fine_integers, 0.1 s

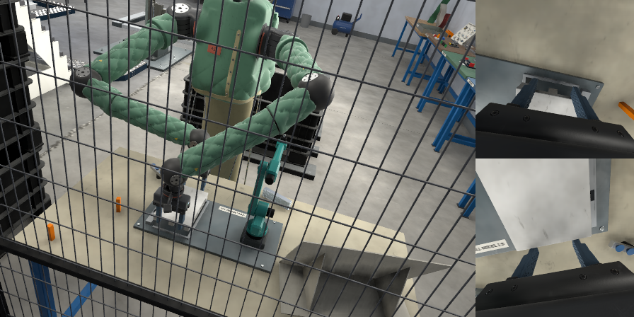R 628 82 67, -1 0 -100, 1 -100 0, 66. L 848 85 68, 2 0 -100, 1 -100 0, 66. Base. Camera 1680 407 929, -83 -14 -54, -27 95 17
62836,8249,6668,31407,178,-122,6605,84816,8523,6800,31378,163,251,6619,0,0,0

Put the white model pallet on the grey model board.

63282,8244,6534,31423,199,60,6580,84357,8441,6505,31394,122,94,6595,-4,-7,-7
